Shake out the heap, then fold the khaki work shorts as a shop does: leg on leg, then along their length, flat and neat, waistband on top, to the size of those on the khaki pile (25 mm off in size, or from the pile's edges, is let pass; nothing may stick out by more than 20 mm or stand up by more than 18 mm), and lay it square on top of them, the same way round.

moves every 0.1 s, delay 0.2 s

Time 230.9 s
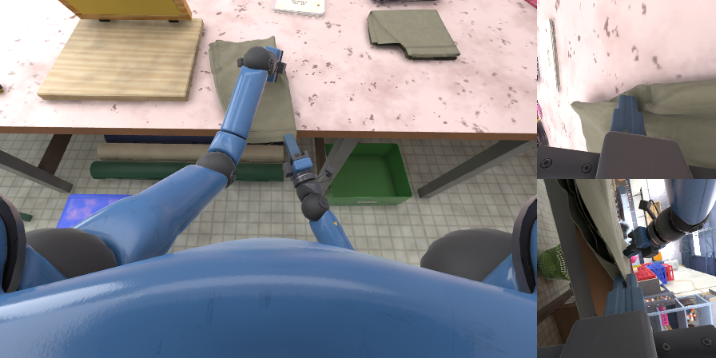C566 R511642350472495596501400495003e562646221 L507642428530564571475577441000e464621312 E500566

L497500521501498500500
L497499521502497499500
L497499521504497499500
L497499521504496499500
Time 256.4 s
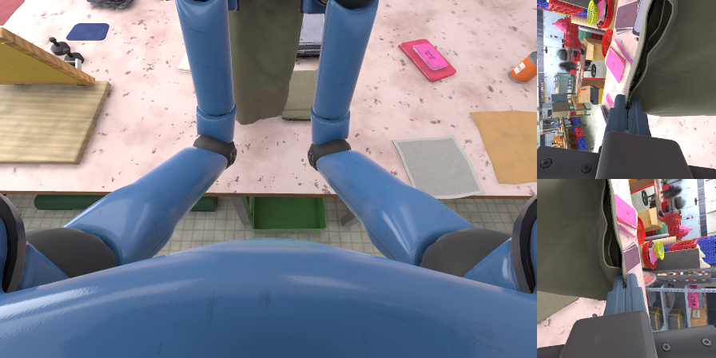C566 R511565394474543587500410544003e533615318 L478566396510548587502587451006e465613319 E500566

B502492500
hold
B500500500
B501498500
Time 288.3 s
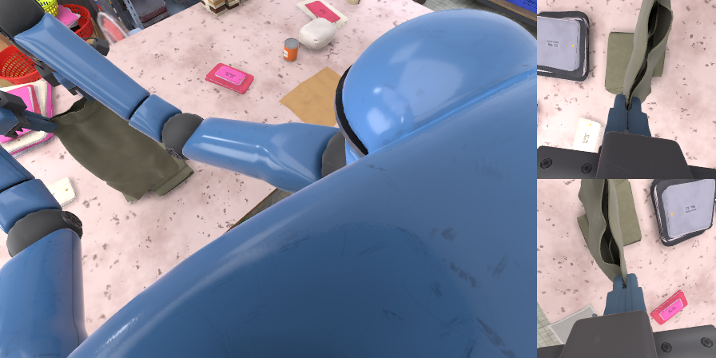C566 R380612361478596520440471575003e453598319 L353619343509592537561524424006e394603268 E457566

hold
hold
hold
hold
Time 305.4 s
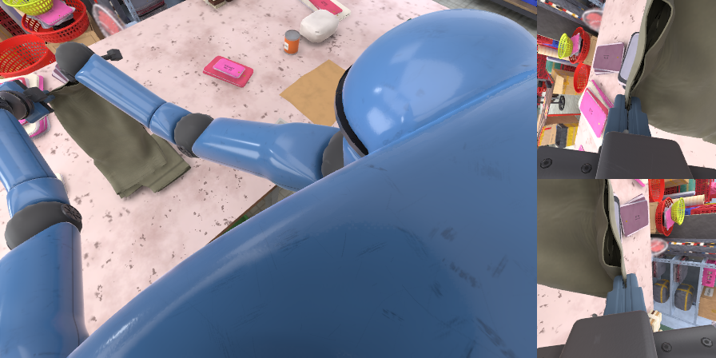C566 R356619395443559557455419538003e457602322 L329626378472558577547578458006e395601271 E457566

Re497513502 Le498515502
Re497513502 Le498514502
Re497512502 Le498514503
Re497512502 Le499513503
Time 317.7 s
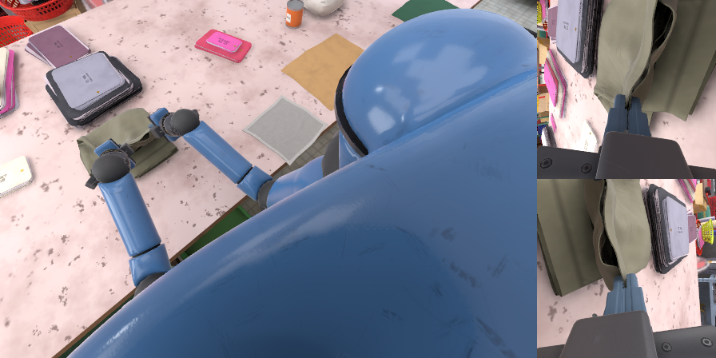C566 R397656370427557539459419542003e501645301 L373658348453562563544578456006e432643241 E457566

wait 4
L500500500
L499500500
hold
hold
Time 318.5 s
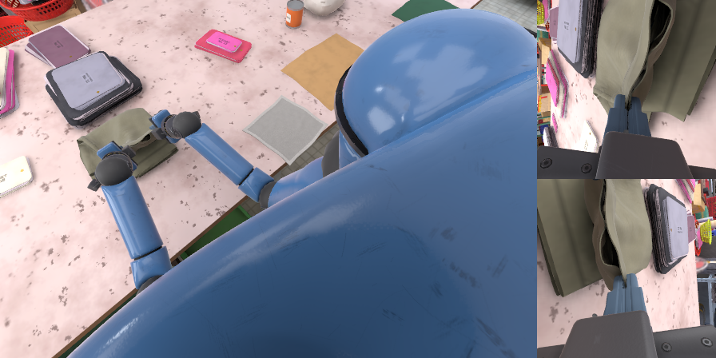C566 R397657370427556539460418541003e502645300 L373659348453561564544579457006e432644240 E457566

hold
hold
R501502498501500501500 L501501499
R502504497 L502504498501500501500
R503507497502500502500 L503507497502500502500
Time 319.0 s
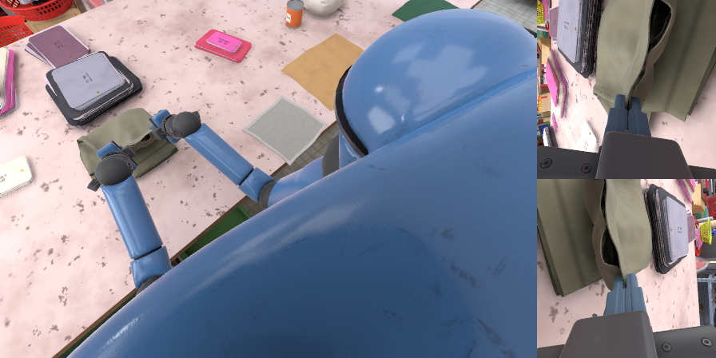C566 R397658370427555540460418541003e502646299 L373659348453561564544579457006e433644240 E457566

R504509496503500503500 L504510496503500503500
R504513495503500503500 L505512495503500503500
R504514495503500503500 L504513495503500503500
R504515495503500504500 L503514496504500504500
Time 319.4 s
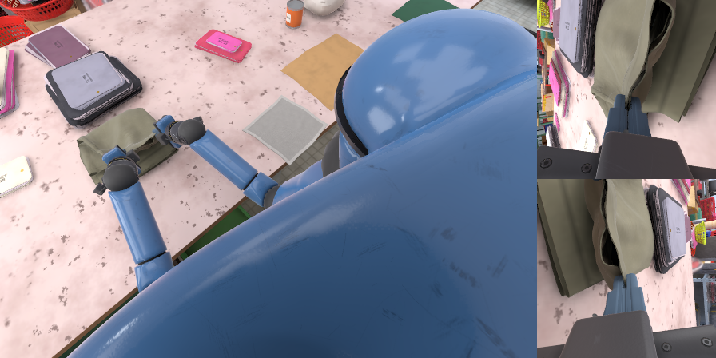C566 R399662368425551541463415538003e506647297 L374664346451557566541582460006e435646236 E457566

R503515496503500504500 L503515496504500504500
R502515497503500503500 L502515497503500503500
R501514499504500503500 L502514498503500503500
R501515499504500504500 L501514499504500504500
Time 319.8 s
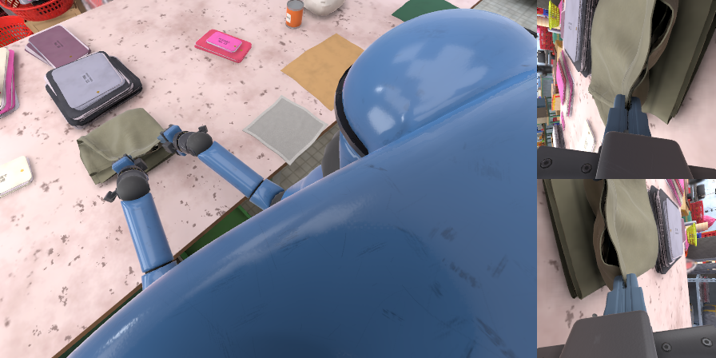C566 R400669366422545544468412534003e510649293 L375671345448551568537586464006e437648231 E457566

R500516499504500504500 L500515500504500504500
R500515500504500504500 L500515500504500504500
R500515500504500504500 L499515500504500505500
R500514500503500504500 L498513500504500504500
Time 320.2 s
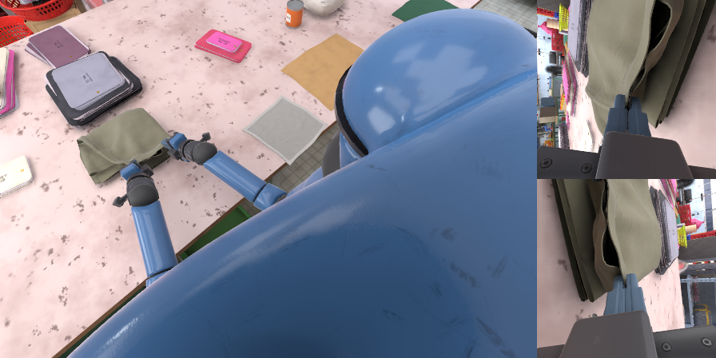C566 R400676366420538546473408529003e512649292 L375677344445544571532589469006e438648229 E457566

R499512500503500503500 L499511500503500503500
R500509501503500502500 L500509500502500503500
R500506500 L500506500502500502500
R500503500500500501500
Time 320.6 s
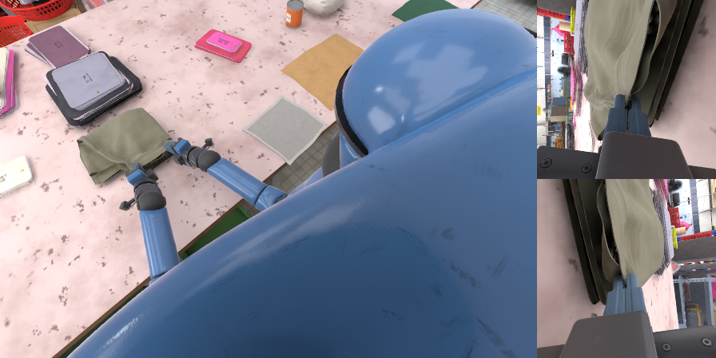C566 R400681366418532548477406524003e512649292 L375683345443538573527592473006e439648229 E457566

hold
L500500500
hold
hold
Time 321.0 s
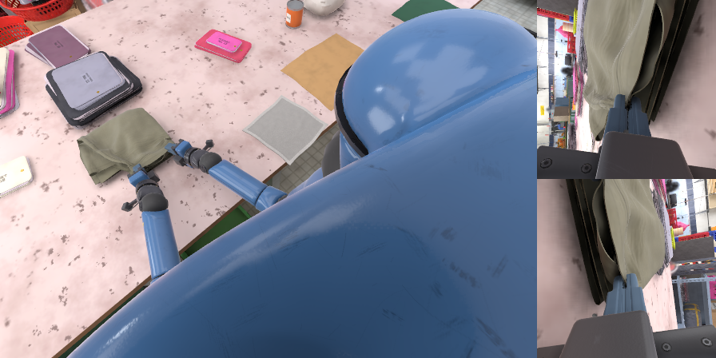C566 R400682366418531548478406524003e512649292 L375683344443537573527593474006e439648229 E457566

hold
hold
R499500500
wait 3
R500500500 E508499
E532495
E565491
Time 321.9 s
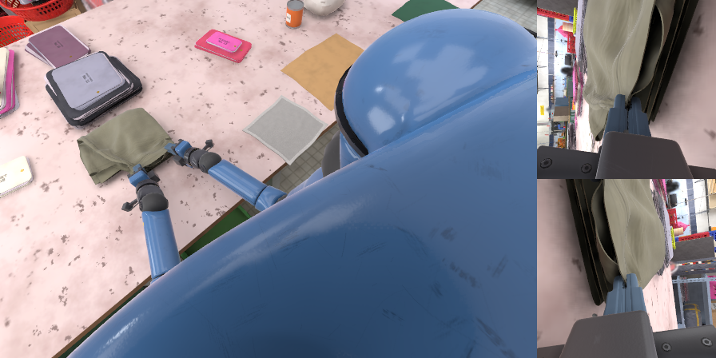C566 R401682367418532548478406524003e512649292 L376683345443537574527593474006e439648229 E457566

E596487
E615485
E618484
E604486
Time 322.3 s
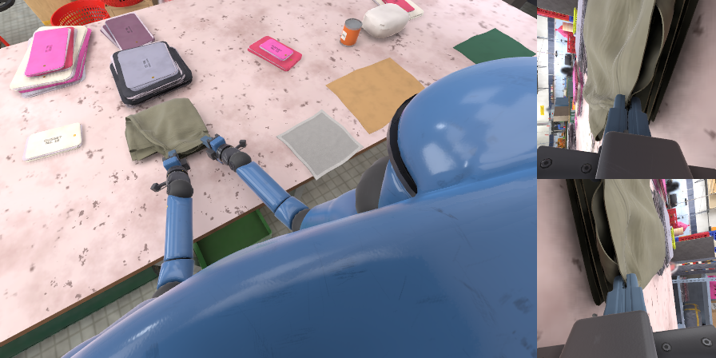C563 R452683391440532574488406530003e530650282 L421684379472537589516593466006e440649248 E478563

E574490
hold
hold
hold
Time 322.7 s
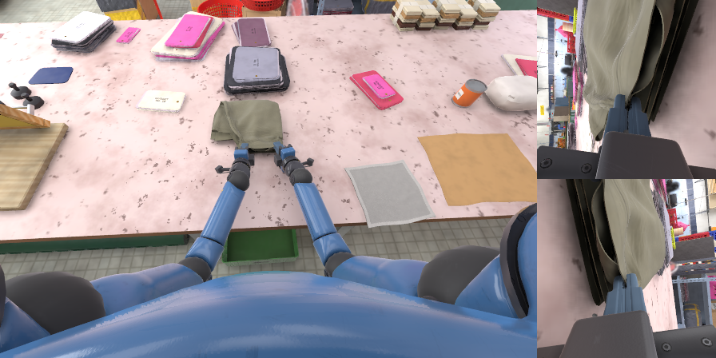C561 R509684395470532590499406533003e545651266 L477685395505537593503593463006e448650266 E498560

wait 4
R500500500500500500517
hold
hold
hold
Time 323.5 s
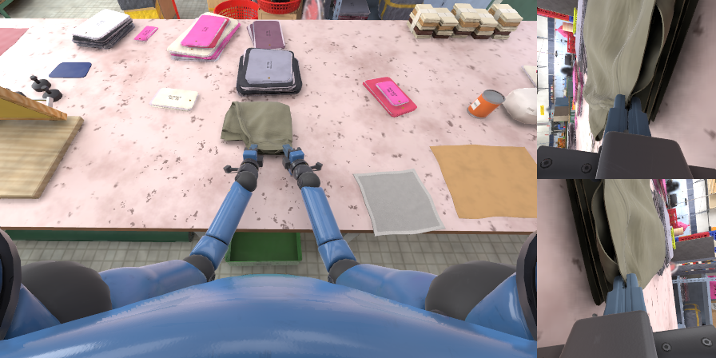C560 R515684394473532591500406533003e546651264 L482685395509537592502593463006e449650267 E500560

hold
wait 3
R500500499
R500500498
R500500496
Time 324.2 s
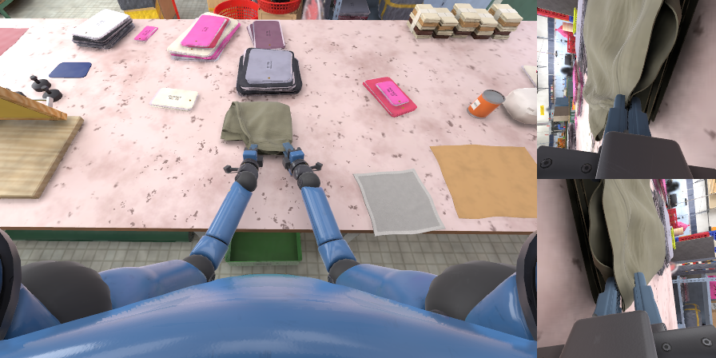C560 R515684394473532591500406533020e546651264 L482685395509537592502593463006e449650267 E500560

R501499494
R502499492
R503499492
R503499491
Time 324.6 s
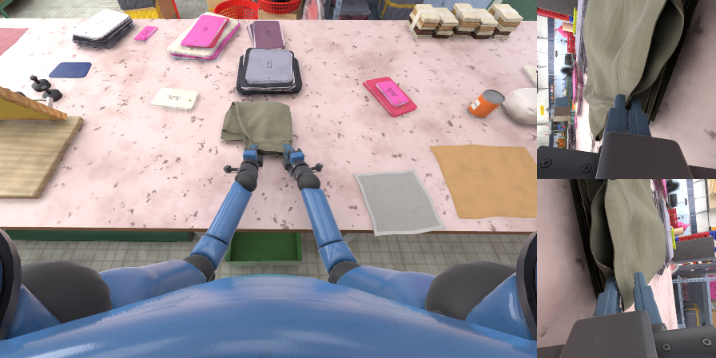C560 R515684392473532591500406533020e546651261 L482685395509537592502593463006e449650267 E500560

R503499491
R502500491
R502499492
R502499493
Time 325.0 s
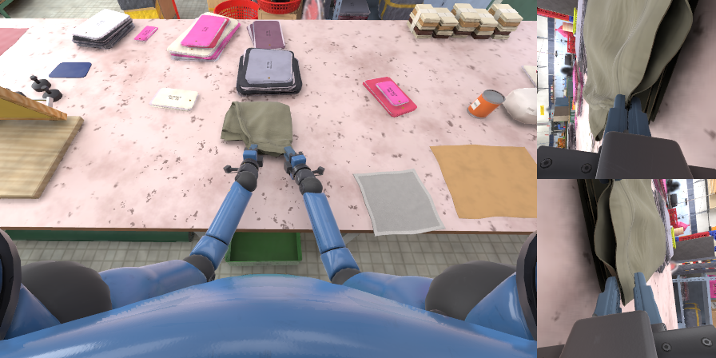C560 R517684388473532591500406533020e547652257 L482685395509537592502593463006e449650267 E500560

R502499496
R501500498
R501500499
hold
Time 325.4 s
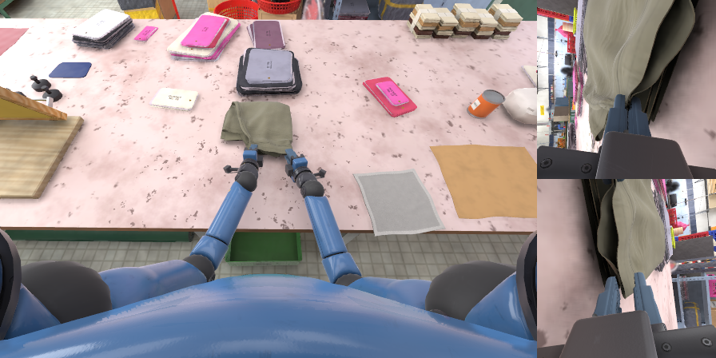C560 R517683386473532591500406533020e547652255 L482685395509537592502593463006e449650267 E500560

hold
hold
R499498499499501499480
R500495498497502498500
R501491498495503496500
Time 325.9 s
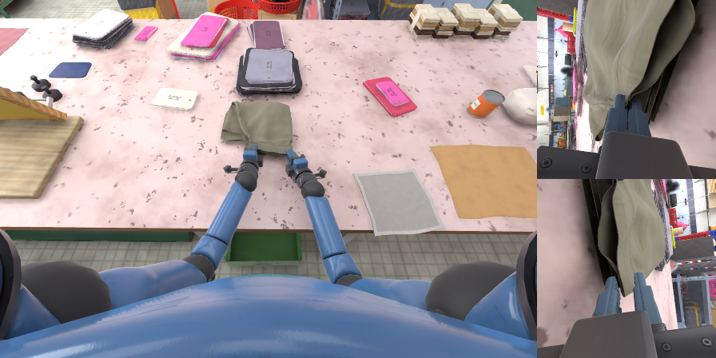C560 R518683386473532591500406533020e547652254 L482685395509537592502593463006e449650267 E500560

R502489498494504495500
R502487499492505495500
R503487500491506494500
R503489502493505495500
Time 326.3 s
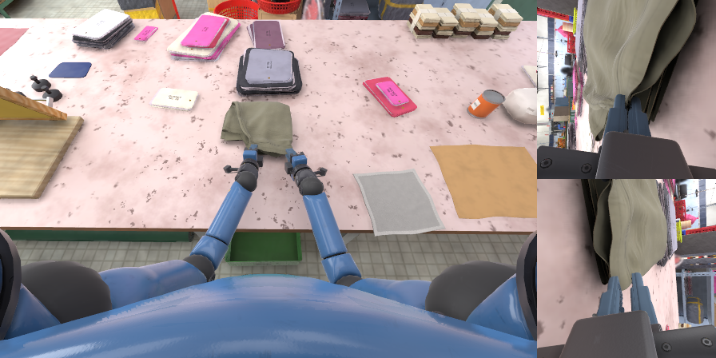C560 R518679385480541589496409541000e547652255 L482685395509537592502593463006e449650267 E500560

R502492504496503497500
R502493509
R501494515
R500494521
